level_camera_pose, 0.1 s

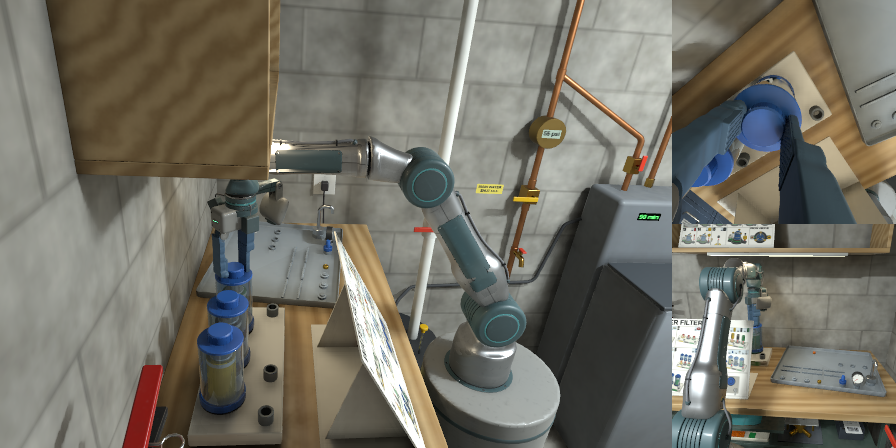R -172 526 878, 0 100 1, 72 0 69, 41. Base. Camera 720, 3 42 91, 100 -7 0
R457632469500600501572500569041 B500500500

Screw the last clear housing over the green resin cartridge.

R458632467500600500596500529031
